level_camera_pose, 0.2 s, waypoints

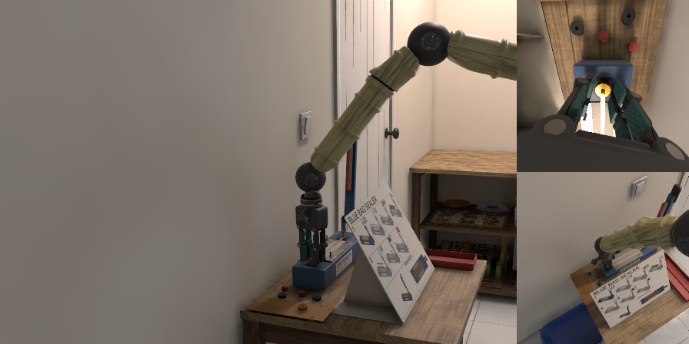R 137 598 1752, 1 100 0, -73 0 69, 31. Base. Camera 691, -1 19 98, 100 3 0
R534649688501600500427500569031 B500500500

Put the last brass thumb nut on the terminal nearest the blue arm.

R533646687502600501426501567031
